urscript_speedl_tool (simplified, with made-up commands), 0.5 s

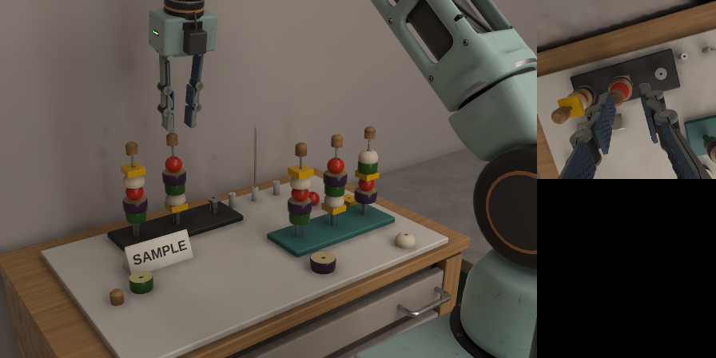R -154 289 1007, -11 98 15, 81 0 59, 31. Base. Camera 517, 0 37 93, 100 0 0

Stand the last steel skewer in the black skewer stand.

speedl(in_tool([0.028, 0.205, 0.004, -0.01, 0.07, -0.01]), a=5)
rq_move(209)
set_base([0.000, 0.000, 0.000])
